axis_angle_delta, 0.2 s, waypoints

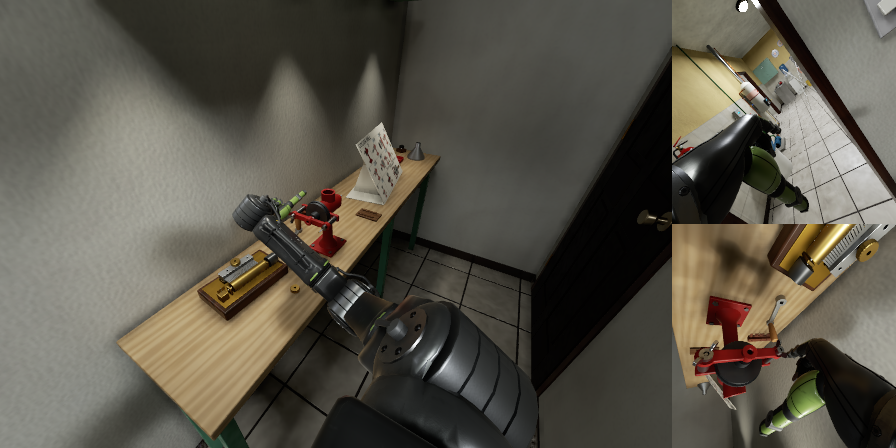R 516 -605 222, -3 -100 0, 64 -2 -76, 72, tips 15 -12 123, 15 106 124, 6 43 74, -10 40 66, -21 39 60. L 532 333 343, 46 1 -89, -89 -1 -46, 72, tips 15 13 123, 15 -106 124, 6 -43 74, -10 -40 66, -22 -39 59. Base. Head -60 34. Camera 67 -76 613, 41 -72 -56, -87 -50 0

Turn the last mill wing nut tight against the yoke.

right position: -1.5 0.0 0.5; gripper: 7.2; thumb: 0.0 0.0 0.0; index: 0.0 0.0 0.0; middle: 0.0 0.0 0.0; ring: 0.0 0.0 0.0; little: 0.0 0.0 0.0
left position: 0.0 0.0 0.0; gripper: 7.2; index: 0.0 -0.1 0.0; middle: 0.0 0.0 -0.1; little: 0.0 0.0 0.0
head: 0.1 0.0
